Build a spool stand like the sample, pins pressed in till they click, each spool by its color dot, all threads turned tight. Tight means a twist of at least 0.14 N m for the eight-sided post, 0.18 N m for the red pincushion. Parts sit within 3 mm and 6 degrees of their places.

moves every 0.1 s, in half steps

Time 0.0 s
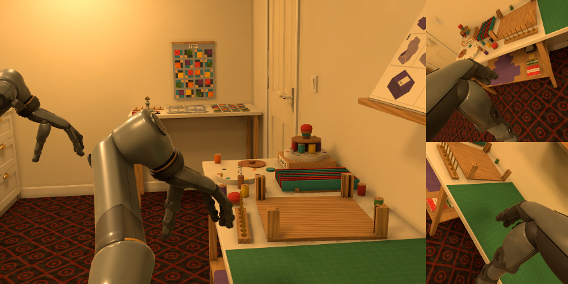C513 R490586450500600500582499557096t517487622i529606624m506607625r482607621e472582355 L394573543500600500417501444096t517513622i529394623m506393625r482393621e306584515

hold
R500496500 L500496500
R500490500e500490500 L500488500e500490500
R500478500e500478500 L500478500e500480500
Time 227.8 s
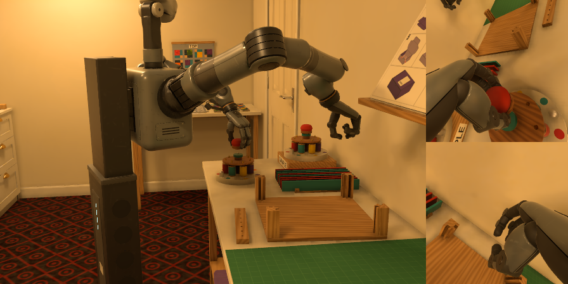C513 R605579602500600500599500512005t517531608i525561609m506544575r487541566e534506526 L524602694500600501429499570043t517484623i526425624m506426624r487458557e433521740

L502524527500494500500
R500500500 L501526506
hold
L500502500
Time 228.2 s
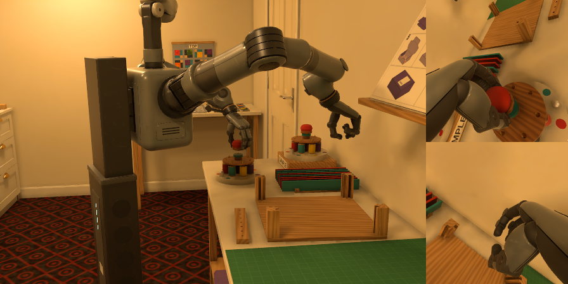C513 R605579602500600500599500512005t517531608i525561609m506544575r487541566e534506526 L524605697500600501427499568043t517484623i526425624m506426624r487458557e433523740

hold
hold
L500506500498500501500
L500512500497500502500
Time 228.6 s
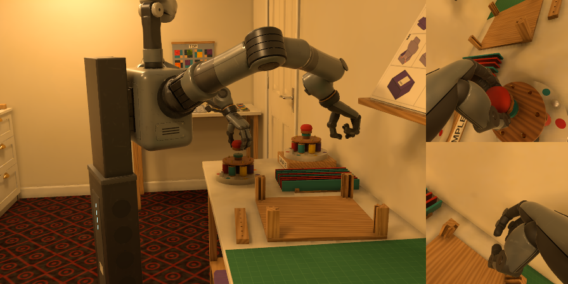C513 R605579602500600500599500512005t517531608i525561609m506544575r487541566e533506526 L524606697499600501427499568043t517484623i526425624m506426624r487458557e433523740

L499518498
L499520498499504498500
L499514498500528500500
L500504500500556500500
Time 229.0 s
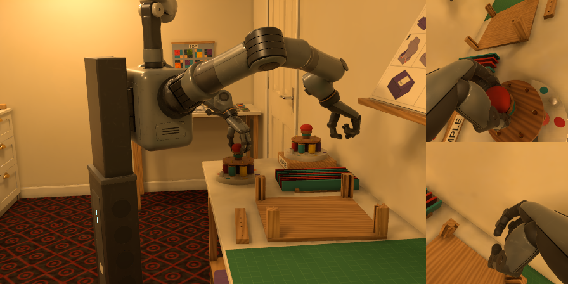C513 R605579602500600500599500512005t517531608i525561609m506544575r487541566e534506526 L524609697499600500433500574043t517484623i526425624m506426624r487458557e435526741

L499502498500584500500
L499502498500604500500e579526496
L497502499500614500500
L497502499501616502500
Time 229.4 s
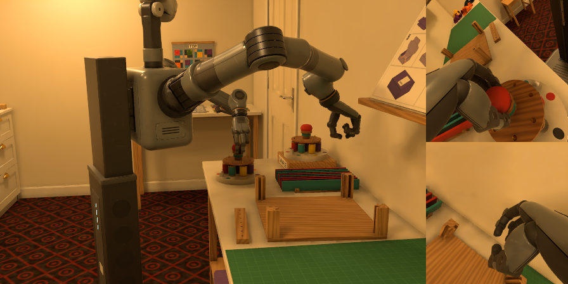C513 R605579602500600500599500512005t517531608i525561609m506544575r487541566e534506526 L524609697500600500497500600043t517485623i526425624m506426624r487458557e449531740

L497502499501616502500
L497502499501616502500e592502468
L498502501501616502500
L498502501503614501500
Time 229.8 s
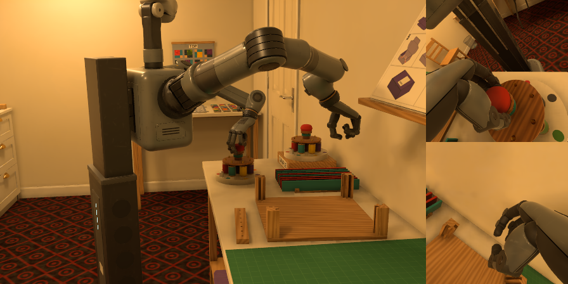C513 R605580602500600500599500512005t517531608i525561609m506544575r487541566e533506526 L524609697500600500573500568043t517485623i526425624m506426624r487458557e468533734

L498502501503614501500
L498502501501616502500
L498502501501616502500
L499502503502616499500e529464474
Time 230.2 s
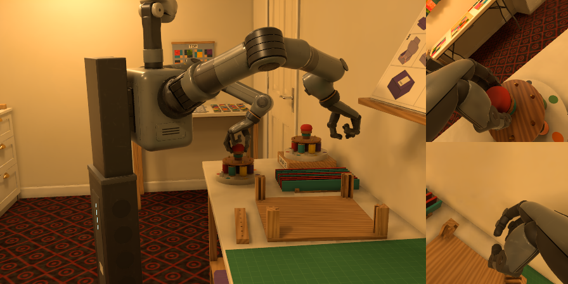C513 R605579602500600500599500512005t517531608i525561609m506544575r487541566e533506526 L523610697500600500600500490043t517485623i526425624m506427624r487458557e479530728

L499502503502614499500
L499502503502614499500
L499502503500614500500
L499502503501614502500
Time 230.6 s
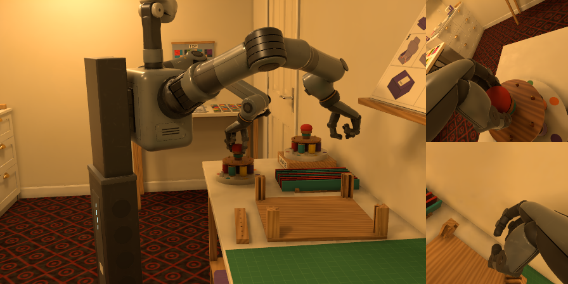C513 R605579601500600500599500512005t517531608i525561609m506544575r487541566e533506526 L523610697501600500559499419043t518485623i526425624m506427624r487458557e479522726

L499502503500616500500
L499502503500616500500e454458517
L499502503500616500500t500481497m500508498r500499499
L501502502500614500500
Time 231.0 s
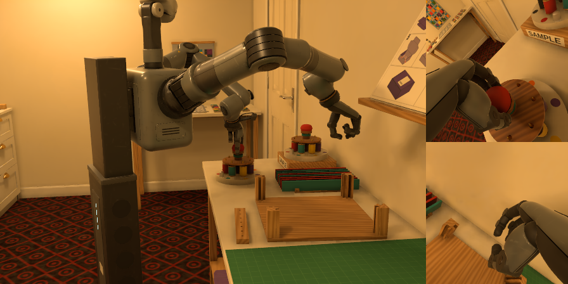C513 R605579601500600500599500512005t517531608i525561609m506544575r487541566e533506526 L524610698500600500478500402043t518485623i526425624m506427624r486458557e470513729

L500502500499614498500
L498502501497614499500e398480527
L497502499497612499500
L497504499497608499500
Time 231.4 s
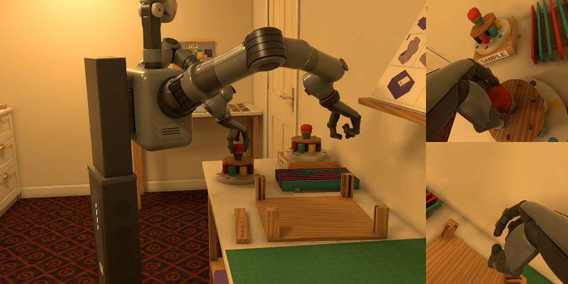C513 R605579602500600500599500512005t517531608i525561609m506544575r487541566e533506526 L524610698500600499413499451043t517485623i526425624m506426624r486457556e450509735

L497504499498596501500
L497502499497576499500e458500503
L498502501499544498500
L498502501499516498500
